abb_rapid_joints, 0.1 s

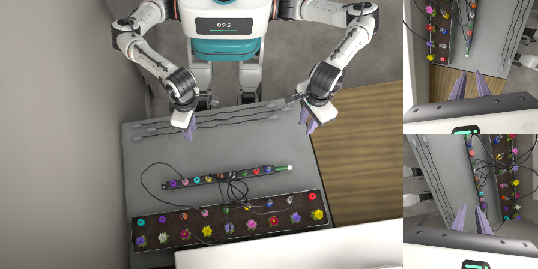R joints 123 13 -98 59 112 -99 -32, 557 -94 1072, 17 1 -99, 96 -22 16, 27. L joints 132 37 -109 73 113 -101 -27, 525 273 1073, 13 4 -99, -86 -49 -13, 27. Torso joints 242. Base. Camera 919 28 2081, -33 -8 -94, -5 100 -6
T_ROB_R: MoveAbsJ [123.5,13.4,-98.4,58.7,111.7,-99.4,-32.0], vmax, fine, tool0;
T_ROB_R: g_MoveTo 27.1;
T_ROB_L: MoveAbsJ [132.0,36.8,-109.4,73.0,113.5,-101.3,-27.4], vmax, fine, tool0;
T_ROB_L: g_MoveTo 27.1;
Set_torso [242.2];
Set_base [0.0,0.0,0.0];

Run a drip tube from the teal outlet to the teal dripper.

T_ROB_R: MoveAbsJ [123.3,16.2,-100.4,62.7,108.0,-103.2,-36.6], vmax, fine, tool0;
T_ROB_L: MoveAbsJ [131.8,33.4,-110.7,76.1,112.4,-105.3,-26.4], vmax, fine, tool0;
Set_base [0.0,0.1,0.0];
